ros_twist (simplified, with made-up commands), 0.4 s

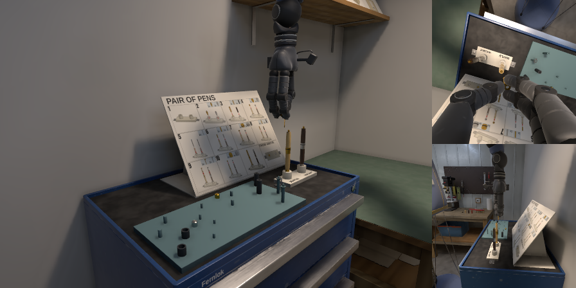R 657 -335 217, 0 0 -100, -8 100 0, 0, tips 0 -10 177, 15 9 178, -15 9 177. Base. Camera 304 400 312, 62 -75 -23, -77 -63 -2

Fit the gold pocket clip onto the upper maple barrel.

twist: {linear: {x: -0.007, y: -0.007, z: -0.002}, angular: {x: 0.00, y: 0.00, z: 0.00}}
gripper: {position: 0.001}
thumb: {thumb_x: 0.000, thumb_y: 0.000, thumb_z: 0.000}
index: {index_x: 0.000, index_y: 0.000, index_z: 0.000}
middle: {middle_x: 0.000, middle_y: 0.000, middle_z: 0.000}
cmd_vel: {linear: {x: 0.000, y: 0.000}, angular: {z: 0.000}}
